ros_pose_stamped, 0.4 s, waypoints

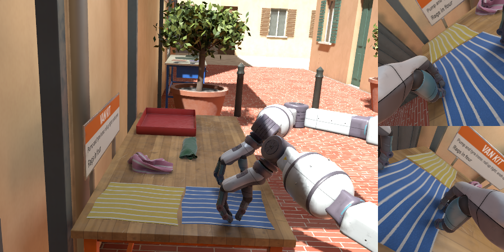R 785 -127 880, 0 0 -100, 100 2 0, 31, tips 21 30 154, 30 82 155, 6 81 154. L 800 120 883, 0 1 -100, -100 1 0, 7, tips 21 -45 153, 30 -72 154, 6 -72 154. Base. Camera 963 1219 1459, -1 -97 -26, -100 -1 4
right_pose: {position: {x: 0.7855, y: -0.1271, z: 0.8798}, orientation: {x: 0.698, y: 0.716, z: 0.001, w: 0.002}}
right_gripper: {position: 0.0312}
right_thumb: {thumb_x: 0.0214, thumb_y: 0.0303, thumb_z: 0.1535}
right_index: {index_x: 0.0301, index_y: 0.0823, index_z: 0.1547}
right_middle: {middle_x: 0.0058, middle_y: 0.0814, middle_z: 0.1545}
left_pose: {position: {x: 0.8004, y: 0.1201, z: 0.8831}, orientation: {x: -0.704, y: 0.711, z: 0.003, w: 0.003}}
left_gripper: {position: 0.0068}
left_thumb: {thumb_x: 0.0210, thumb_y: -0.0446, thumb_z: 0.1530}
left_index: {index_x: 0.0300, index_y: -0.0716, index_z: 0.1540}
left_middle: {middle_x: 0.0057, middle_y: -0.0718, middle_z: 0.1542}
base: {forward: 0.0000, left: 0.0000, turn_left: 0.000}

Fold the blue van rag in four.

right_pose: {position: {x: 0.8007, y: -0.1262, z: 0.8805}, orientation: {x: 0.698, y: 0.716, z: 0.001, w: 0.002}}
right_gripper: {position: 0.0498}
right_thumb: {thumb_x: 0.0215, thumb_y: 0.0220, thumb_z: 0.1535}
right_index: {index_x: 0.0301, index_y: 0.0939, index_z: 0.1547}
right_middle: {middle_x: 0.0057, middle_y: 0.0948, middle_z: 0.1545}
left_pose: {position: {x: 0.8119, y: 0.1179, z: 0.8827}, orientation: {x: -0.700, y: 0.714, z: 0.003, w: 0.003}}
left_gripper: {position: 0.0285}
left_thumb: {thumb_x: 0.0210, thumb_y: -0.0324, thumb_z: 0.1530}
left_index: {index_x: 0.0300, index_y: -0.0839, index_z: 0.1541}
left_middle: {middle_x: 0.0057, middle_y: -0.0831, middle_z: 0.1542}
base: {forward: 0.0001, left: -0.0002, turn_left: 0.000}
